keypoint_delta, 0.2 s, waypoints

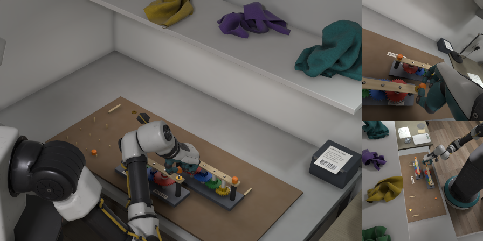R 55 1147 1295, -5 99 9, 86 0 51, 4, tips 18 33 106, 19 59 108, 7 45 63, -10 42 56, -22 41 51. Base. Camera 1263, 3 60 80, 100 -5 0

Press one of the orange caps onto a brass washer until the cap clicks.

R499506500505500503497500498t500507496i502490495m500500500r500500500l501500500 B500500500
